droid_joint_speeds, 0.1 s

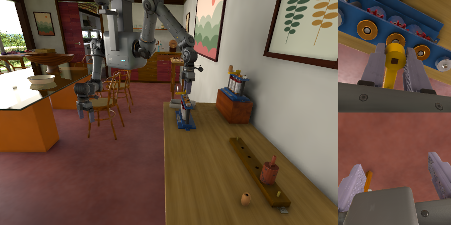R joints 21 -10 -40 84 21 -108 20, 461 42 783, 0 0 -100, 0 -100 0, 94. L joints 150 22 101 121 29 29 71, 156 625 999, 0 0 -100, 72 70 0, 29. Torso joints 375. Base. Camera 1135 1007 1303, -82 -42 -40, -47 88 4

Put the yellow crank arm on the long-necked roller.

[0.00, 0.00, 0.00, 0.00, 0.00, 0.00, 0.00, 0.00, -0.02, 0.00, 0.05, 0.05, -0.05, -0.15, 0.10, 0.82, -0.001, 0.000, 0.000, 0.00]
